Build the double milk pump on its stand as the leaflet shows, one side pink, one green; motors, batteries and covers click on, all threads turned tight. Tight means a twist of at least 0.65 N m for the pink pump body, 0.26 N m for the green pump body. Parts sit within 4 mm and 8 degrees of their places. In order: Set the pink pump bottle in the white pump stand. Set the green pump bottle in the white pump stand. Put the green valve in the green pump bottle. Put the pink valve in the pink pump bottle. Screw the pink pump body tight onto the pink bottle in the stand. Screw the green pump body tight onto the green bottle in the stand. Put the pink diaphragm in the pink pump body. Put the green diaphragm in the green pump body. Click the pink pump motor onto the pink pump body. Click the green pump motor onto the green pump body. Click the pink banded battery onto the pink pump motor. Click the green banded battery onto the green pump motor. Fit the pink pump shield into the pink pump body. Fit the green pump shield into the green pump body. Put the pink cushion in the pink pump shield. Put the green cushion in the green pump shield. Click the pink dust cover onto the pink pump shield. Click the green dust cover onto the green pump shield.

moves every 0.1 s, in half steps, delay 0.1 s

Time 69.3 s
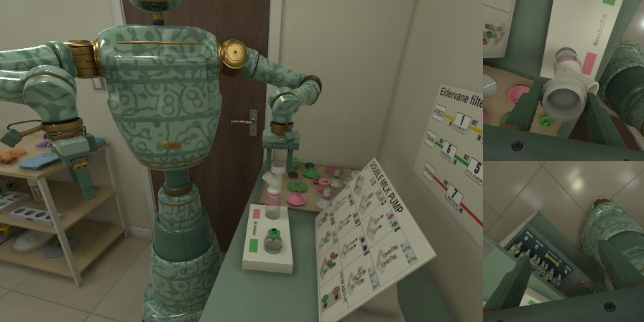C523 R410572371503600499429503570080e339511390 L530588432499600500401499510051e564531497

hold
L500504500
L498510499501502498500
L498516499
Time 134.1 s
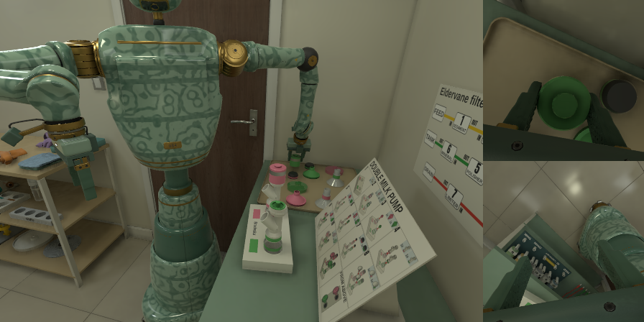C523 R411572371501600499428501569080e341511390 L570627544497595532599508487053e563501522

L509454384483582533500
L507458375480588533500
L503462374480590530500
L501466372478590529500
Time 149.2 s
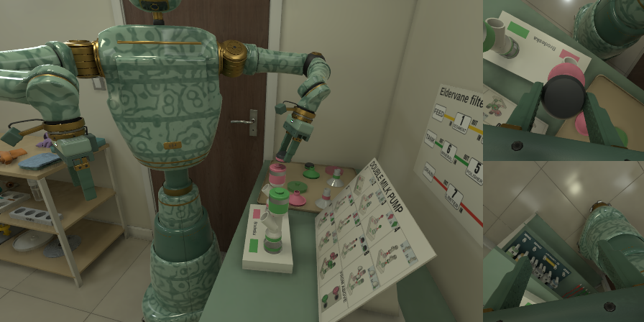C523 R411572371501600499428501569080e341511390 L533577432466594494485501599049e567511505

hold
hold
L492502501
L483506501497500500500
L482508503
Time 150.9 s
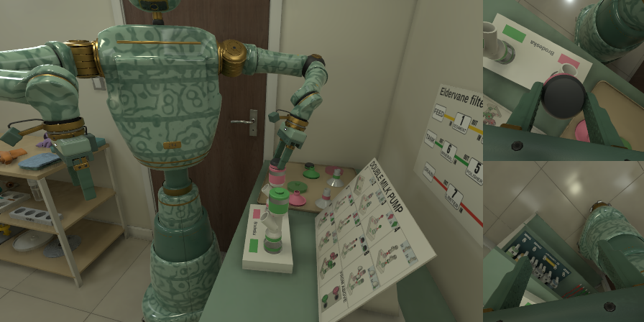C523 R410572371501600499428501569080e341511390 L529583433466594493485502599049e567513504

L502500501500500500500
hold
L500498500
hold
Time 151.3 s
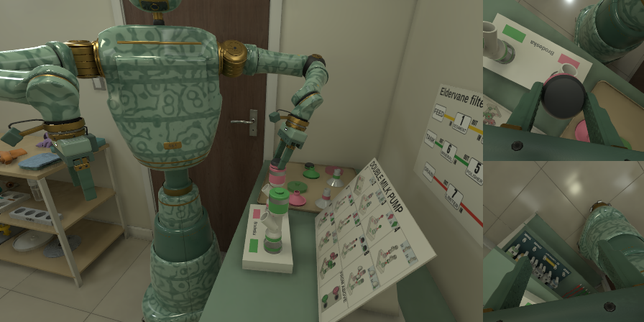C523 R411572371501600499428501569080e341511390 L529583433466594493485502599049e567513504

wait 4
L500498500
hold
hold
L500498500
L500498500500500500519
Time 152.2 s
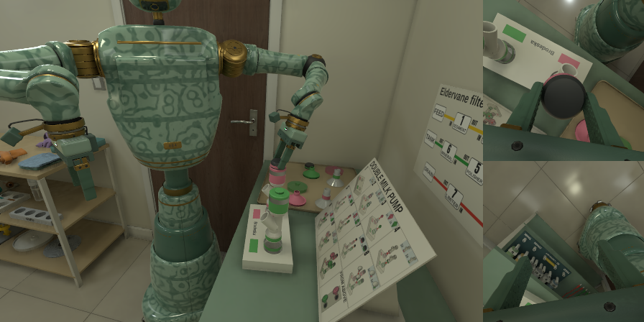C523 R411572371501600499428501569080e341511390 L529583433466594493485502599049e567513504

hold
hold
hold
L502494501
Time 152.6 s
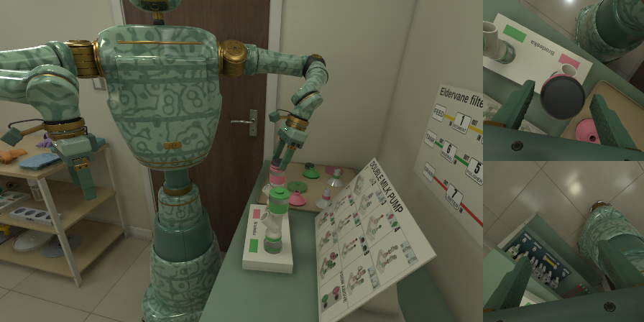C523 R411572371501600499428501569080e341511390 L529583432466594493485502599068e567513504

L506484502
L516468503498498499500
L527454505496494499500
L546466520491498498500
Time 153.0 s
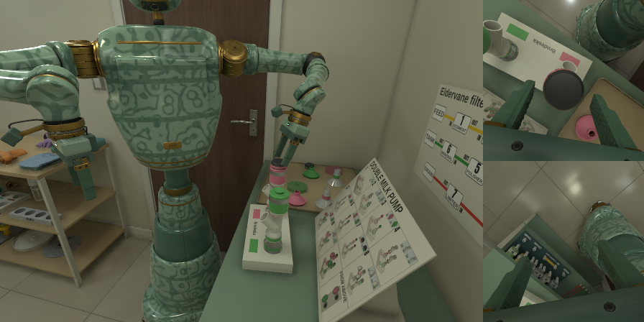C523 R411572371501600499428501569080e341511390 L532577433467594491483504598068e567509507

L563498546488508495500
L572530572491522495500
L570552591497534495500e485464542
L563564601502540494500
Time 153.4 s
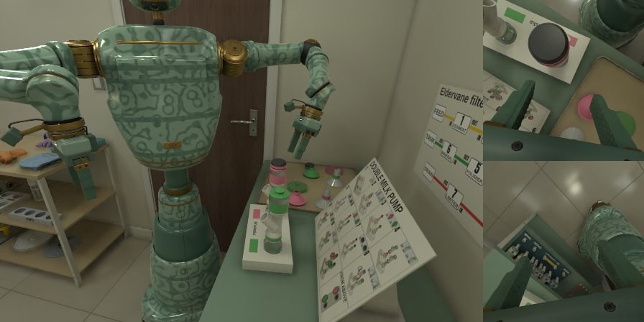C523 R411572371501600499428501569080e341511390 L547582447468594490498510599068e564498518

L558568607508546494500
L554568612511552496500
L552566615513554498500
L549564618513556498500
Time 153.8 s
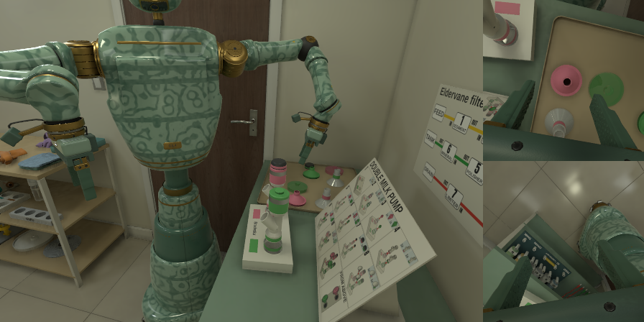C523 R411572371501600499428501569080e341511390 L559596470470595507533503594068e563497521

L548560620511560499500
L546558618511562499500
L547556621510564501500
L547554621509566502500
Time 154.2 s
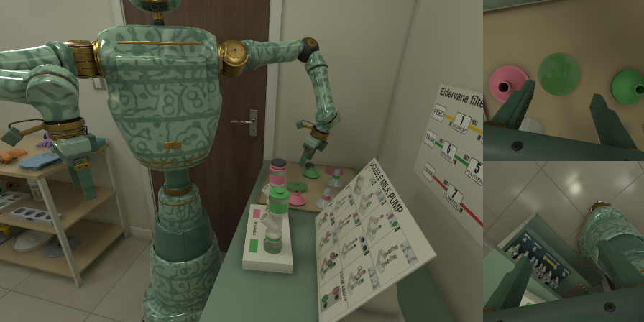C523 R411572371501600499428501569080e341511390 L569610496478594526571497570068e563498520

L548550622507566504500
L547548621505568504500
L547546621502570504500
L547546621499572504500
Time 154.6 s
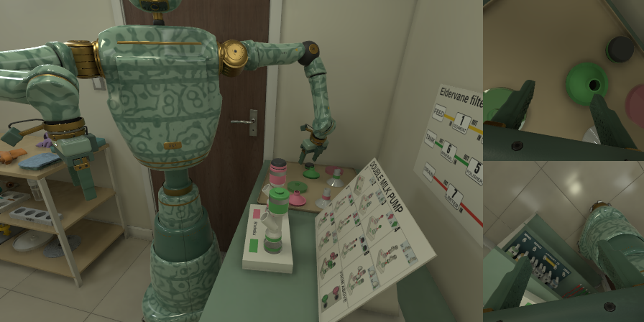C523 R411572371501600499428501569080e341511390 L579620523491592537596498528068e564502519

L546544618495572503500
L542538599493564502500
L530528570493548502500
L519518540494530500500
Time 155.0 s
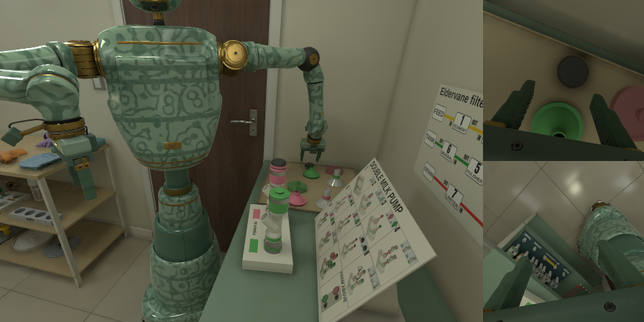C523 R411572371501600499428501569080e341511390 L588629544506594534598500483068e564508518

L510508516
L503502503500504500500
hold
hold
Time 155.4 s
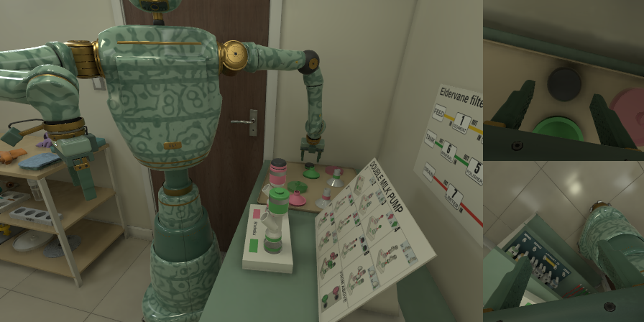C523 R411572371501600499428501569080e341511390 L589630546508594533597500477068e565509518

L503524505
L505546512
L505550512
L505538512
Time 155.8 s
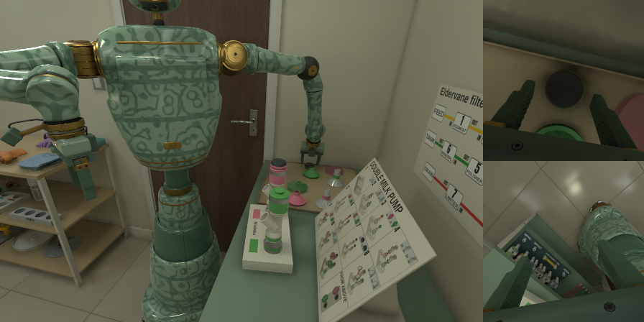C523 R411572371501600499428501569080e341511390 L590637548508594533597500477068e564517515

L503522508
hold
hold
hold
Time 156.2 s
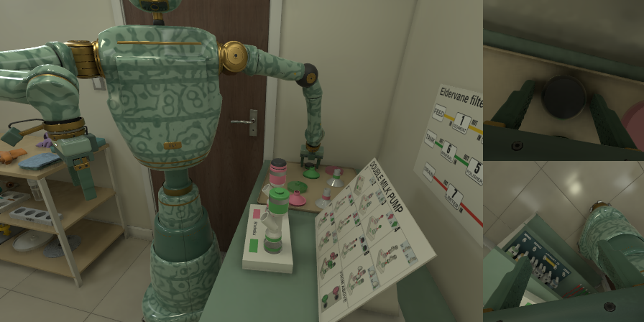C523 R411572371501600499428501569080e341511390 L590640549508594533597500477068e564521515

L500500500500500497460
L500500500500500497460
L500498500500500500460
L500500500500500500490
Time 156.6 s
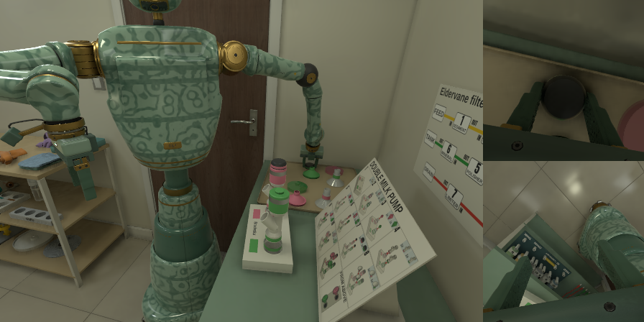C523 R410572371501600499428501569080e341511390 L590640548509594533597499477048e564521515

L500500500500500500490
L500500500500500500490
L500492500
L500480500
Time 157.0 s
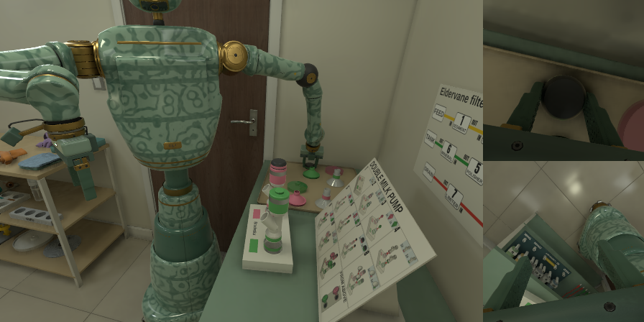C523 R411572371501600499428501569080e341511390 L590640548509594533597499477048e564520515

L497462492500494503500
L490442475501484508500
L484430447500472513500
L478430415500462513500
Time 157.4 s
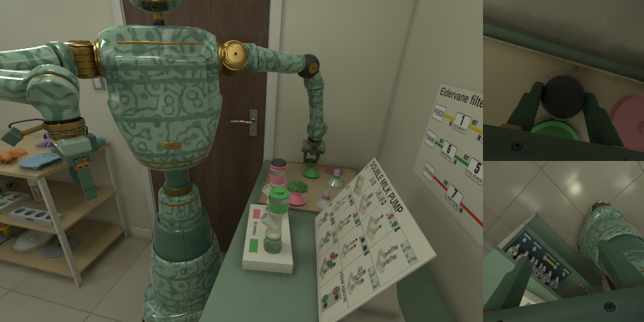C523 R411572371501600499428501569080e341511390 L589629543501594534599504488048e565508517

L473436396501456511500e493448520
L471442386503456508500
L471448380505454507500
L469452379505454507500
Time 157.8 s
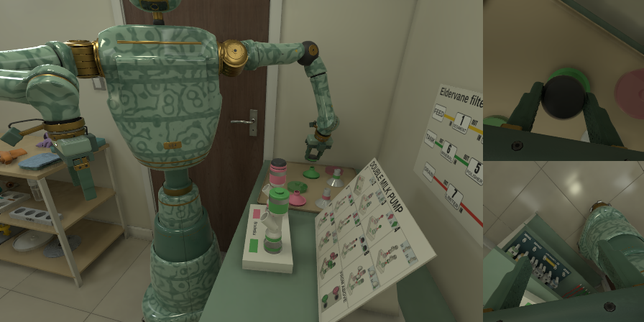C523 R411572371501600499428501569080e341511390 L583616520484593533598509520048e564500520

L465454378505454504500
L463456377504454501500
L460458377504454501500
L458460377504452501500
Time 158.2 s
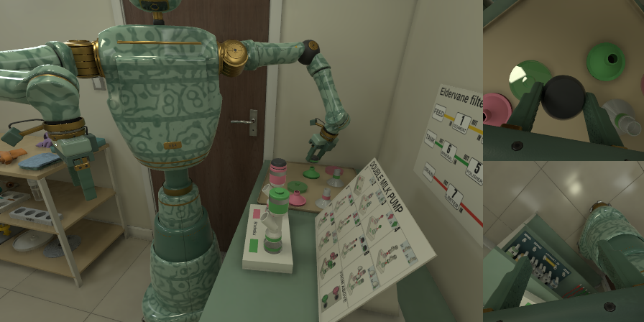C523 R411572371501600499428501569080e341511390 L576606494473592529585509551048e564500518

L456460379504452501500
L455460380504454498500
L454460382505454497500
L452460380505454497500
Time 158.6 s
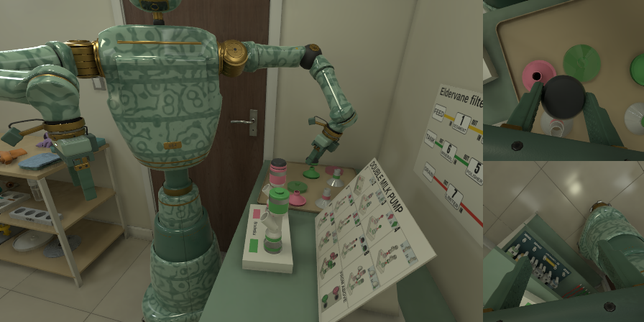C523 R411572371501600499428501569080e341511390 L566597468465591521563506578048e566505513

L451462382503454497500
L448462385504454495500
L445462385504454495500
L445462385502454494500
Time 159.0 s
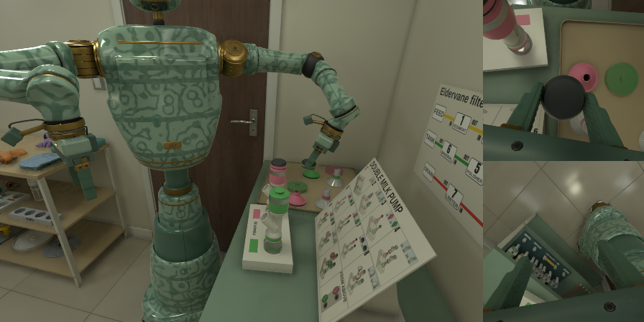C523 R411572371501600499428501569080e341511390 L555589443462592512533502594048e567513504

L443464385501454496500
L440464388501454496500e499524436
L439464390500454494500
L436466390500454494500
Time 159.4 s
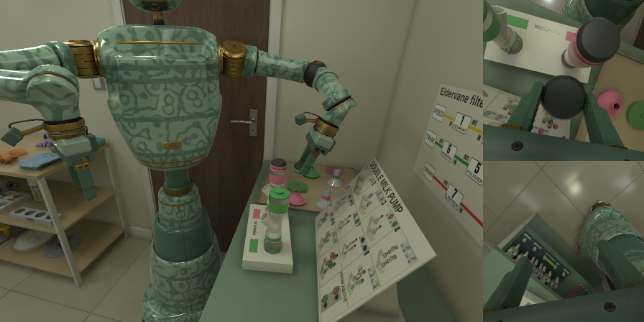C523 R411572371501600499428501569080e341511390 L543581419464593500500500600048e567519490

L436472396501462496500
L438478403500474497500
L450488420500486497500
L469500447
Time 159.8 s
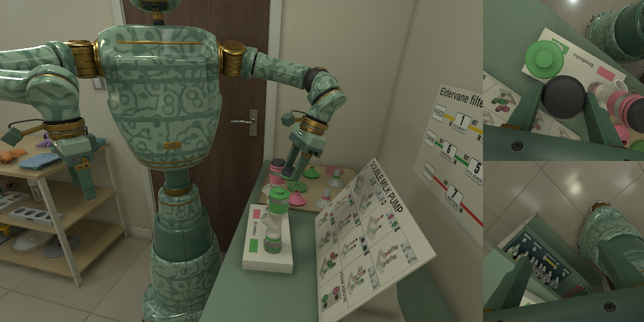C523 R411572371501600499428501569080e341511390 L530576398467594494480499598048e563523473

L485506474
L495506493
hold
hold
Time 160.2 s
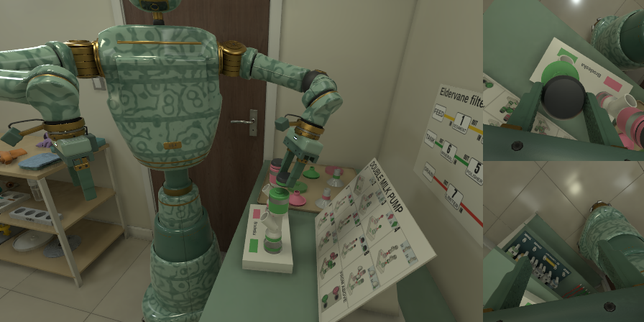C523 R411572371501600499428501569080e341511390 L528577394467594494480499598048e562525469

L500498500
L496500499499500502500
L488504495
L484508494499500502500
L485508493499500502500
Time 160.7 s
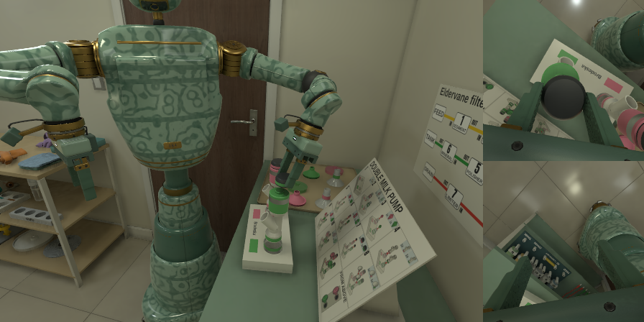C523 R411572371501600499428501569080e341511390 L526578394466594493480500598048e561525468

L487510494
L493510496497500500500
L496514499
L499518502
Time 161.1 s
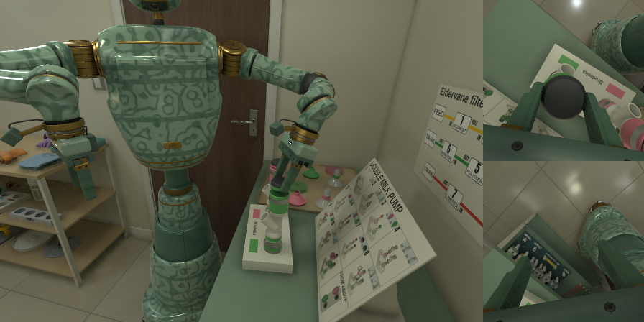C523 R411572371501600499428501569080e341511390 L524580392465594492480501598048e560527468

L499522502
L499518502501500498500
L499518504
L498524506
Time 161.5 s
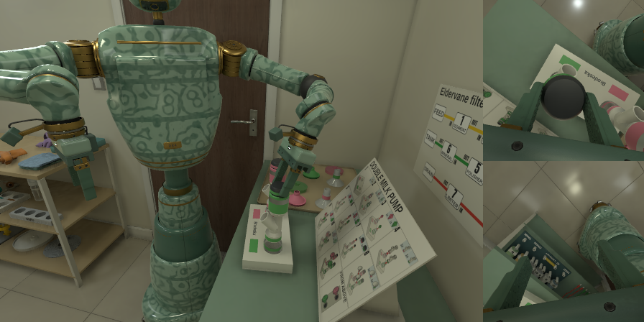C523 R410572371501600499428501569080e341511390 L524583392466594492480501598048e560528468

L500526506504500498500
L499526504
L500518503
L502508501500500500500
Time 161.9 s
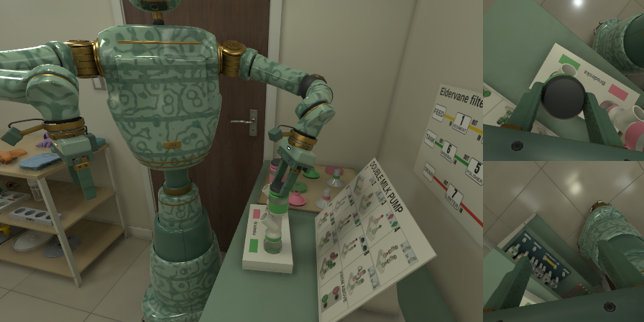C523 R410572371501600499428501569080e341511390 L524583393466594492479501598048e560528467

L502502501
L500500500
hold
hold
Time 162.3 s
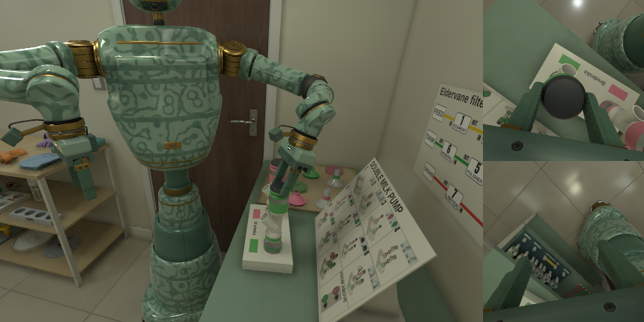C523 R411572371501600499428501569080e341511390 L524583392466594492480501598048e560528467

hold
L500500500500500500516
hold
hold
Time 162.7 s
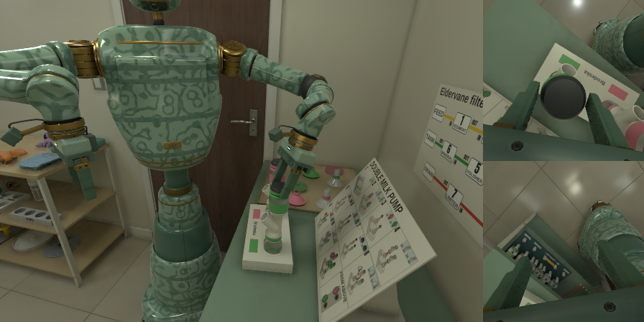C523 R411572371501600499428501569080e341511390 L524583392466594492480500598064e560528467

hold
L502494501
L506484502
L513470506497500500500
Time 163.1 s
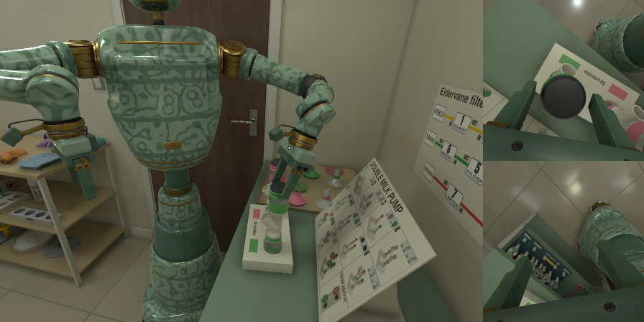C523 R411572371501600499428501569080e341511390 L525582392466594492480501598064e560527468

L525458511496498499500
L542464528493496499500
L561488552490492497500
L574518574490488494500
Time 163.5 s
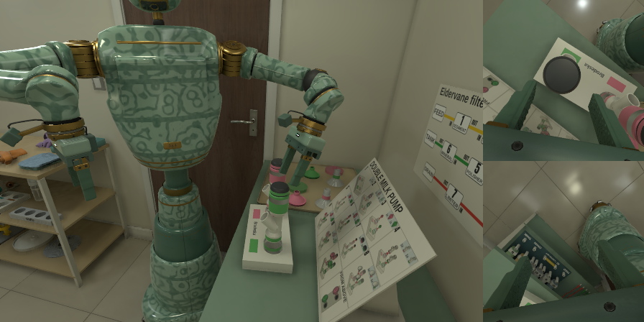C523 R410572371501600499428501569080e341511390 L533576398468594486476506597064e565523478

L578538585494488492500
L577550589499488492500
L575556590503486490500
L577560592508486488500
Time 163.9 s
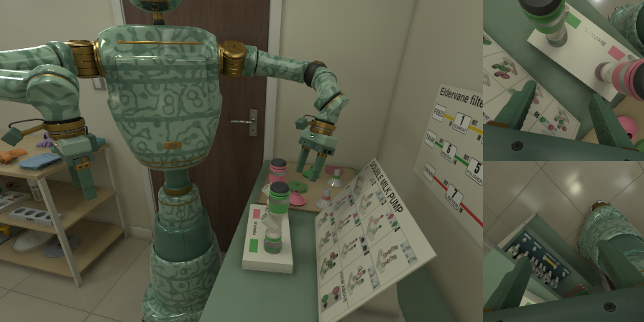C523 R411572371501600499428501569080e341511390 L550586417475595481467510594064e567517498

L576560593510486488500
L574560595513486488500
L573560596514488486500
L573560596514488486500
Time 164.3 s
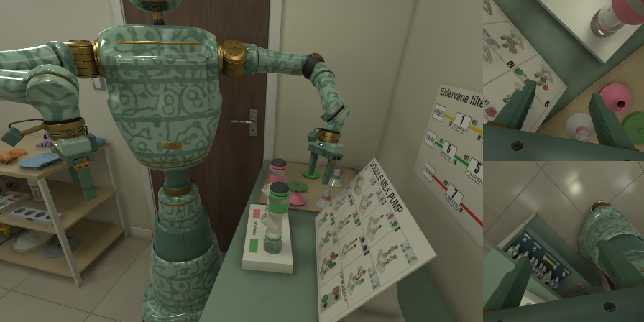C523 R411572371501600499428501569080e341511390 L566599437486598488459505591064e567511508

L572560598514486486500
L566558593514486486500
L561560586513488488500
L546554566511492491500
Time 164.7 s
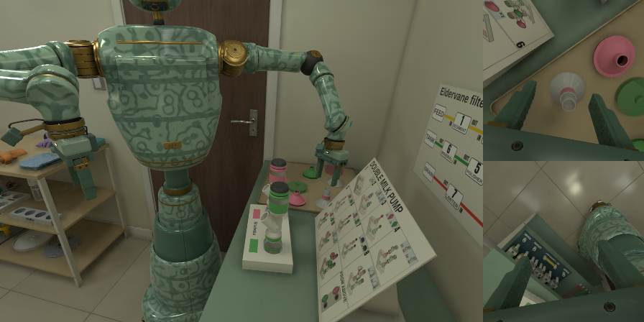C523 R411572371501600499428501569080e341511390 L581613457496600497450500587064e566510511

L527542539506494492500
L513526516
hold
hold
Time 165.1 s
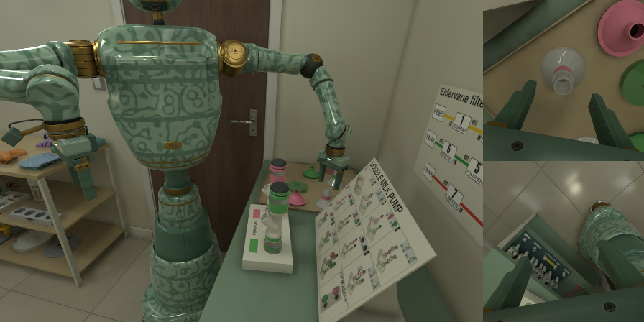C523 R411572371501600499428501569080e341511390 L585619462499600500448500585064e566512510

hold
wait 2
L498500499
hold
hold
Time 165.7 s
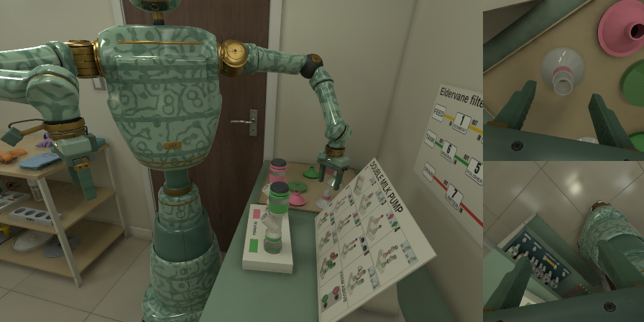C523 R411572371501600499428501569080e341511390 L585619462499600500448500585064e566512510

hold
L497520500500500500486
L497540500498500499500
L500546500
L500540500
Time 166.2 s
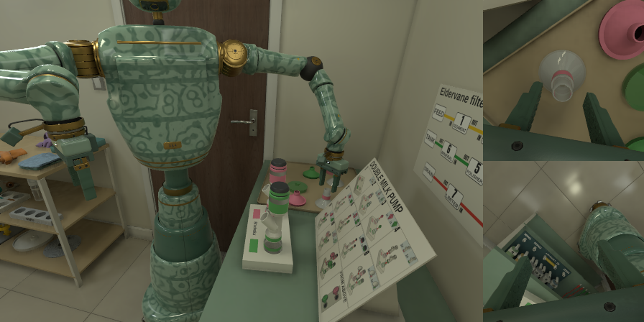C523 R411572371501600499428501569080e341511390 L584625462499600499448500585050e566517508

L500536500500500497500
L500528500
L498516499
hold
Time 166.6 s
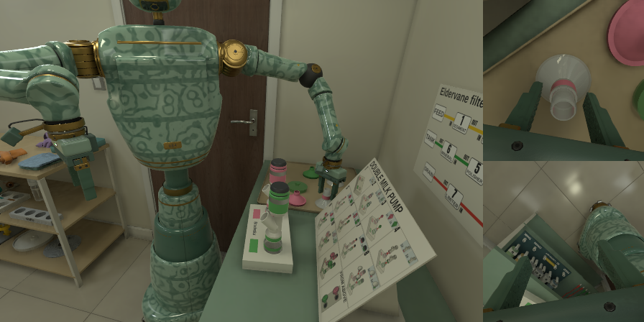C523 R411572371501600499428501569080e341511390 L584632462501600499448501585050e566522505

hold
hold
R513494498504486495520 L499498502500500500475
R529490496506468490500
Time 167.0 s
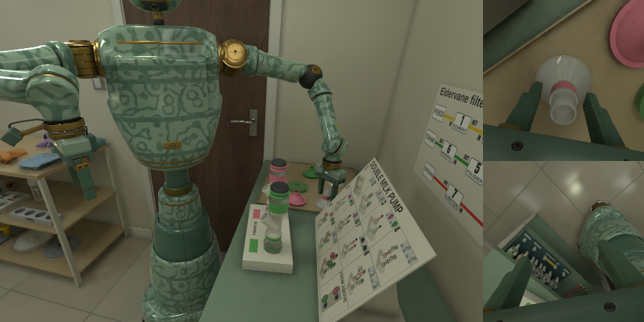C523 R411571371502600500425501566098e341511389 L584632462501600499448501585030e566521505

R552482492510448482500
R569476490512432476500 L500498500
R577476492513424469500 L500486500500500500494
R581480498513424464500 L500466497499502502500
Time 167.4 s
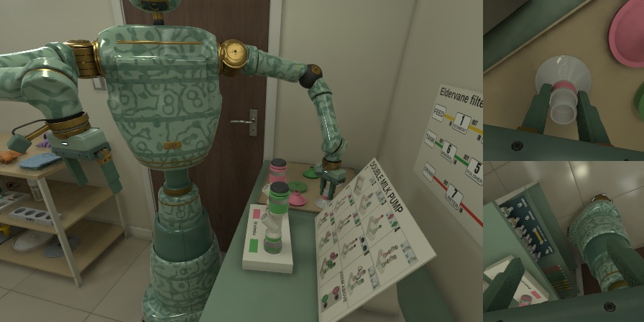C523 R425567369516598513404512526100e349515387 L584631462501600499448501585030e566521506

R581482503509426458500 L493434489496514507500
R580484505508430454500 L485408477494530516500
R579486506504436449500 L473392458489546522500
R577488508504440446500e550556506 L461388441485556527500
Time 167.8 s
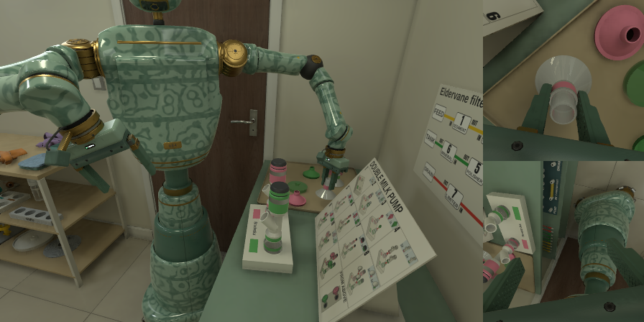C523 R442564370535588533412543478100e360523385 L581613457491599495466501594030e566510510

R575490511502446442500 L447396426483560530500
R573490513499450439500 L438406416480558530500
R573490513498456435500 L430414409478556529500
R572490511498462435500 L426422408475554526500
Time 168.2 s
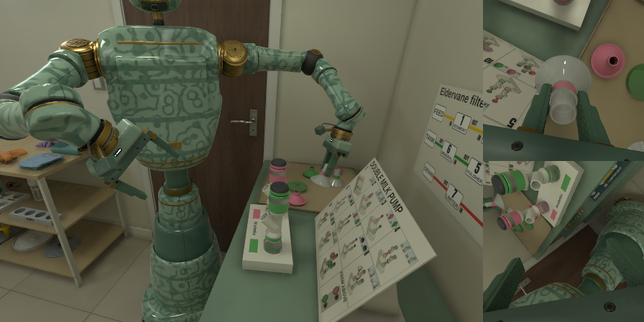C523 R458562372554567551454575452100e373535388 L569592440468594490507513599030e567510508

R571490513495468432500 L423426405469550524500
R569490514493472431500 L419426404465548523500
R566492515493478428500 L416428407460548519500e502520454
R566492515493484428500 L415430409454550516500
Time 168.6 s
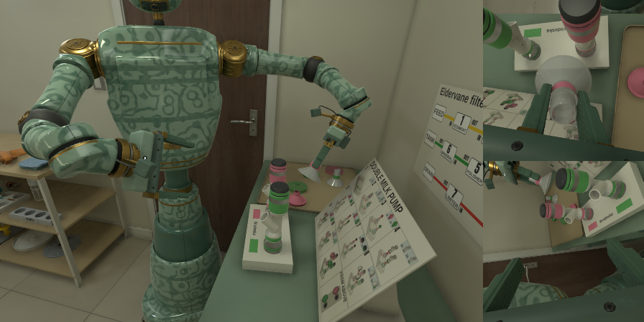C523 R473560375568536563507583445100e387543393 L552577420450585483538539584030e567515500

R562496516492492430500 L413428410449550514500
R557496517492498435500 L411430416446550511500
R541500517493502449500e551520533 L408430419440552509500
R525502514496502465500 L406434422433554508500
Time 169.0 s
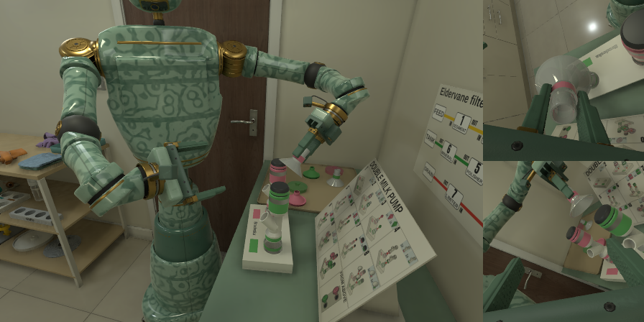C523 R485559378576505565545568442100e401547400 L533561401435571474559569542030e567521489

R511502509499502483500 L401444431428556507500
L399454440427556506500
L401476455426556503500
L408498472429552503500
